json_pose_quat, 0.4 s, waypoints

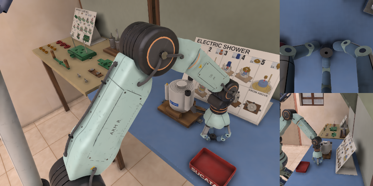R 453 -171 15, 0 0 -100, 92 -40 0, 31, tips 0 -24 145, 20 12 145, -20 11 145. Camera -94 -310 658, 58 55 -60, 62 -77 -11
{"arm": {"position": [0.453, -0.171, 0.015], "rotation": [0.001, -0.836, -0.549, 0.000], "gripper": 0.031, "thumb": [0.000, -0.024, 0.145], "index": [0.020, 0.012, 0.145], "middle": [-0.020, 0.011, 0.145]}}

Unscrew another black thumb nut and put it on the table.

{"arm": {"position": [0.453, -0.171, 0.030], "rotation": [0.002, -0.838, -0.546, 0.000], "gripper": 0.039, "thumb": [0.000, -0.027, 0.146], "index": [0.023, 0.014, 0.146], "middle": [-0.023, 0.014, 0.146]}}
